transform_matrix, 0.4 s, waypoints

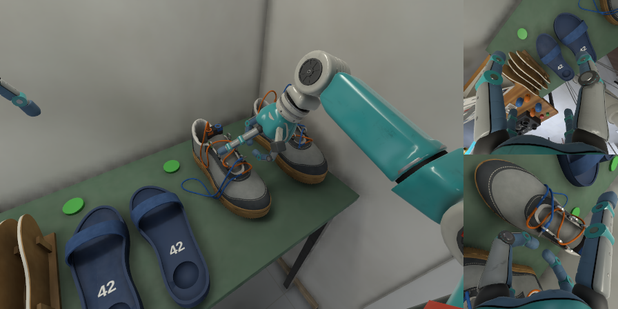R 418 -304 113, 37 35 -86, 93 -12 35, 12, tips 0 -13 111, 95 0 110, 0 12 111, -94 0 111. L 479 88 312, 0 0 -100, 0 -100 0, 126, tips 0 73 123, 73 0 123, 0 -73 123, -73 0 123. Base. Head -36 44. Camera 142 -48 463, 58 -42 -70, -59 -81 0
right matrix: -0.016 0.930 0.366 0.418 0.929 -0.121 0.349 -0.304 0.369 0.346 -0.863 0.113; gripper: 0.012; thumb: 0.000 -0.013 0.111; index: 0.095 0.000 0.110; middle: 0.000 0.012 0.111; ring: -0.094 0.000 0.111
left matrix: 1.000 0.000 -0.002 0.479 0.000 -1.000 0.000 0.088 -0.002 0.000 -1.000 0.312; gripper: 0.126; thumb: 0.000 0.073 0.123; index: 0.073 0.000 0.123; middle: 0.000 -0.073 0.123; ring: -0.073 0.000 0.123
base: 0.000 0.000 0.000
head: -0.629 0.775

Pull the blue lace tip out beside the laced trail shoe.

right matrix: -0.154 0.953 0.261 0.419 0.930 0.050 0.364 -0.293 0.333 0.299 -0.894 0.099; index: 0.097 0.000 0.108; ring: -0.097 0.000 0.108
left matrix: 1.000 0.000 -0.001 0.479 0.000 -1.000 0.000 0.088 -0.001 0.000 -1.000 0.312
